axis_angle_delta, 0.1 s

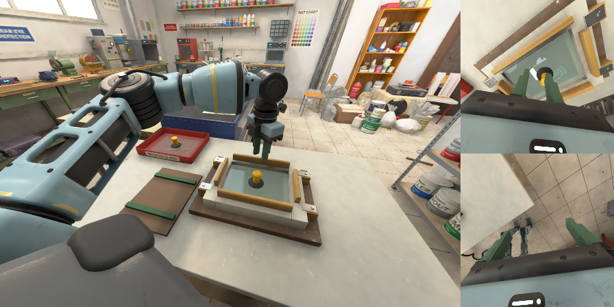R 429 -349 197, 0 0 -100, 0 -100 0, 110. L 581 202 133, 0 -1 -100, -42 -91 1, 32. Base. Camera 192 50 428, 66 46 -59, 57 -82 0

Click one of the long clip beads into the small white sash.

right position: 0.0 0.0 0.0
left position: 1.5 0.5 0.0; rotation: 0.01 -0.02 -1.00 15.9; gripper: 3.1
base: 0.0 0.0 0.0
